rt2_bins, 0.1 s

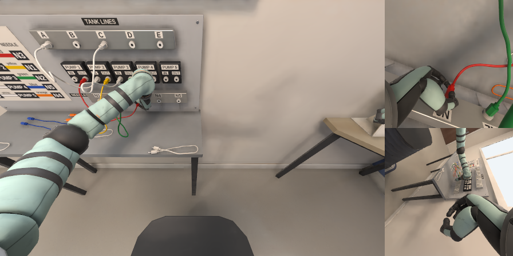R 339 -444 1152, 45 -11 -88, 26 97 1, 0, tips 15 30 91, 16 48 92, 5 36 63. L 641 273 959, 46 78 -42, -4 49 87, 4, tips 15 -27 91, 15 -49 92, 5 -38 53. Base. Head 0 43. Camera 136 -2 1371, 65 0 -76, 0 -100 0

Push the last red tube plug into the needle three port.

0 128 128 128 128 128 128 254 128 128 128 128 128 128 128 128 128 129 128 128 128 128 128 255 128 126 126 128 131 126 128 128 128 128 128 128 128 128
